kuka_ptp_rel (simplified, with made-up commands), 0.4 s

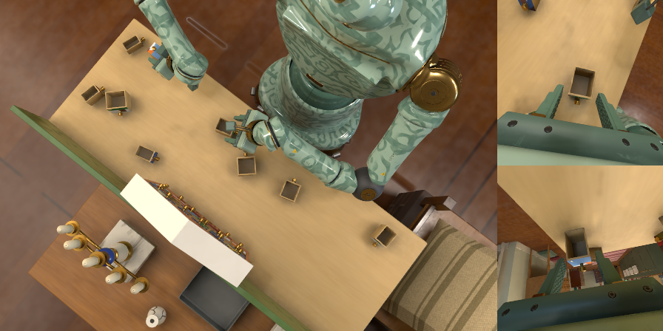R joints 93 62 -113 127 111 -146 38, 371 -414 55, -1 -71 -70, 100 0 -1, 52. L joints 58 13 -69 110 74 -91 35, 416 -97 55, 15 -53 -83, -96 -27 0, 58. Torso joints 254. Base. Camera 569 84 1335, -8 -6 -100, -62 79 0

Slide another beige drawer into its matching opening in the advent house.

R: PTP_REL {A1 -4.56, A2 -0.14, A3 1.43, A4 -2.45, A5 -6.19, A6 3.72, A7 -3.51}
L: PTP_REL {A1 -1.78, A2 -0.38, A3 -0.72, A4 -2.21, A5 -2.55, A6 2.55, A7 -2.56}
